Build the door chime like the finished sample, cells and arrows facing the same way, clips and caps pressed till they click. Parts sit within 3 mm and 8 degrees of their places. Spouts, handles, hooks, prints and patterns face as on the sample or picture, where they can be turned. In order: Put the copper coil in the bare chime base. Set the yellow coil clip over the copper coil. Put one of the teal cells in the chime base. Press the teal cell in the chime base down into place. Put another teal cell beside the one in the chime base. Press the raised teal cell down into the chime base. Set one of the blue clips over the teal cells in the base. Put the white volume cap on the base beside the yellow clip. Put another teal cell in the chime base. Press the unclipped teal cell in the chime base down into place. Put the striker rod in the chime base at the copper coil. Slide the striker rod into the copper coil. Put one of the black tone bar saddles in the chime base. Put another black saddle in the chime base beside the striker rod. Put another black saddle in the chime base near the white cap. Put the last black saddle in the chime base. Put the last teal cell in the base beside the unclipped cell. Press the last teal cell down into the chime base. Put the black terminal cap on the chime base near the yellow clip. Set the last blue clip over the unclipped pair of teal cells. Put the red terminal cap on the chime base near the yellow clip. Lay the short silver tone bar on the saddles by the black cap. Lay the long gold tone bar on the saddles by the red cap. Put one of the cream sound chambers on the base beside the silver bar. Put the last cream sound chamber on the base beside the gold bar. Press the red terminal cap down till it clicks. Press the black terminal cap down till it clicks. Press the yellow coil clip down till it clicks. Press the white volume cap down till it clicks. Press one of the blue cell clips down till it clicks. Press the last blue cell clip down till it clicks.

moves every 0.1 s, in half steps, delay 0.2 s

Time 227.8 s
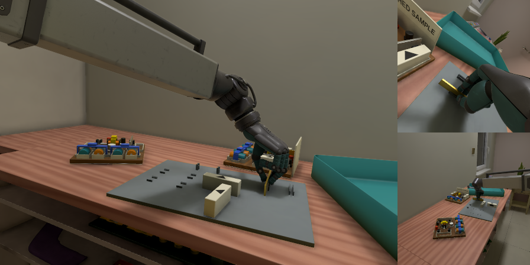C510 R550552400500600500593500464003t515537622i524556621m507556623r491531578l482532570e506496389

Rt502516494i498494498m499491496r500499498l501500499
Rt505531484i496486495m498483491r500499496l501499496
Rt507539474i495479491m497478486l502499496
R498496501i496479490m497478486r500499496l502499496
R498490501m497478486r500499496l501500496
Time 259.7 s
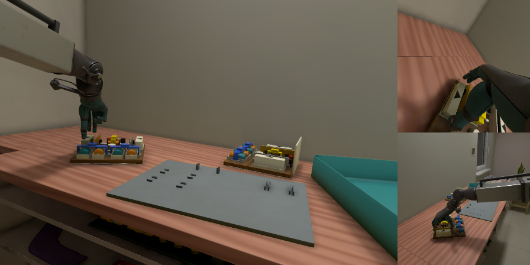C510 R413542460495600499483500599091t515494622i524600620m506601623r492530572l482531564e419487410

R503500500l500501502
Rr500500502l500500502
Rt517510502i500507498m500504500r500500502l500500503
Rt544534498i501520490m500515497r498509519l499502509
Rt556562481i502533479m499531489r494544540l492520528
Rt537580462i502530477m498536482r492584529l480558530
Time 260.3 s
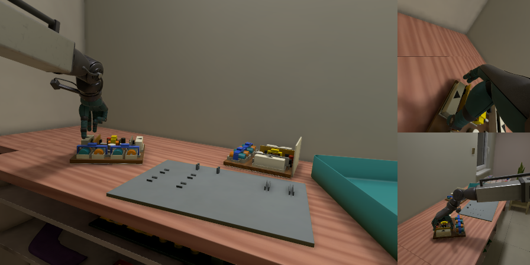C510 R413542460495600499483500599091t519496623i524602620m506602623r492531577l482532568e420487410

Rt497578455i501517485m498527483r494592499l479577507
Rt480551468i501506493m499514489r497560482l486561488
Rt485519489i501503497m500507493r500521488l494527486
Rt493502502i501500500m500498502r500505496l500508493
Rt495492511i501490510m500464521r501480512l501495504
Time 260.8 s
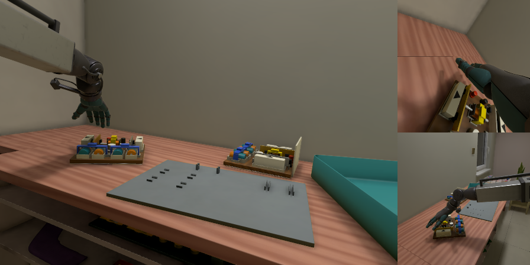C510 R413542460495600499483500599033t572592580i526638596m504642604r483623609l461599598e420487410

Rt488486516i502481516m500410512r504432514l507464515
Rt479481515i502481515m501396473r507403482l516429502
Rt479485509i501482511m501427453r507421455l519427475
Rt485493503m501473466r504462461l508453464
Rt494497500i500493503m500495489r502490477l509484473
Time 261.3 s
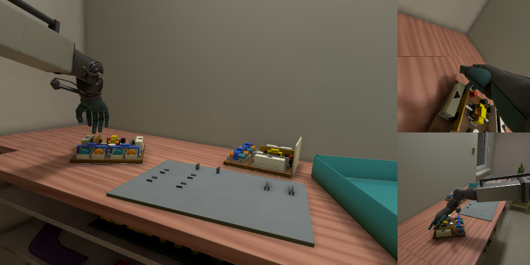C510 R413542460495600499483500599000t551591589i529625607m504579623r486586619l466591600e420487410

Rt499498500m500498493
Rr500499494l502500496
R504496502497500500500t500498500m500499495l501500498
R511490501493502498500
R531490500482504492500
